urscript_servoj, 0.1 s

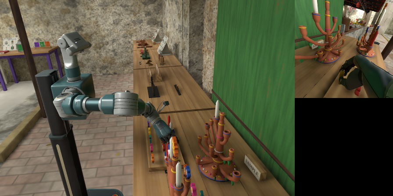R joints 102 25 -124 109 -130 95 -8, 578 -117 87, 50 2 -86, 29 -95 14, 9, tips 15 33 124, 24 58 125, 6 56 125, -9 40 62, -21 39 56. Torso joints 664. Base. Camera 525 -1064 759, -8 91 -40, 100 6 -6
servoj([1.7795, 0.4349, -2.1682, 1.9079, -2.2689, 1.6511, -0.1364])
rq_move(231)
set_thumb([0.015, 0.033, 0.124])
set_index([0.024, 0.058, 0.125])
set_middle([0.006, 0.056, 0.125])
set_ring([-0.009, 0.040, 0.062])
set_little([-0.021, 0.039, 0.056])
set_torso([0.664])
set_base([0.000, 0.000, 0.0000])

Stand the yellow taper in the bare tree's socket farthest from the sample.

servoj([1.7809, 0.4355, -2.1677, 1.9089, -2.2682, 1.6518, -0.1369])
rq_move(255)
set_thumb([0.015, 0.041, 0.122])
set_index([0.023, 0.054, 0.124])
set_middle([0.006, 0.053, 0.123])
set_ring([-0.010, 0.040, 0.060])
set_little([-0.021, 0.039, 0.054])
